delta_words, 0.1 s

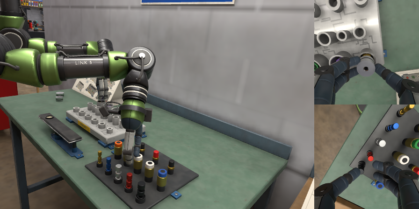R -41 319 520, 0 100 0, 7 0 100, 23, tips 0 -20 145, 12 19 146, -12 19 146. L -249 338 1086, 3 100 -2, -50 3 87, 25, tips 0 22 145, 12 -20 146, -12 -20 146. Base. Camera 440, 3 32 95, 100 -9 0

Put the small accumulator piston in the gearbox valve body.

R right 0 open 1t500500500i500500500m500500500 L down 7 away 1 close 15t500488496i500510497m500510497 B500500500
